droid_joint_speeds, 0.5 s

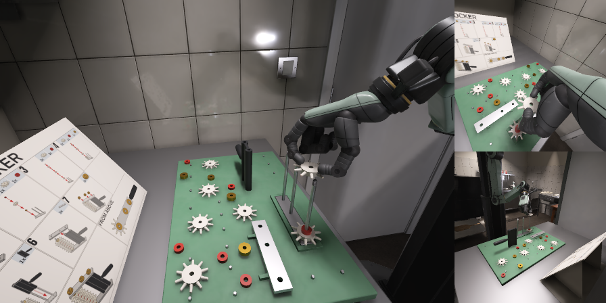R joints -34 -7 131 -36 -98 79, 479 129 194, 29 22 -93, 62 -79 0, 17, tips 23 31 129, 23 80 131, 8 54 76, -14 51 68. Torso joints 816. Base. Camera 631 481 422, 2 -89 -46, -100 0 -4

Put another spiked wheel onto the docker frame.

[-0.10, 0.02, -0.05, -0.04, -0.02, 0.09, 0.99, 0.000, 0.000, 0.000, 0.000, 0.000, 0.000, 0.000, 0.000, 0.000, 0.000, 0.000, 0.000, 0.000, 0.000, 0.000, 0.000]
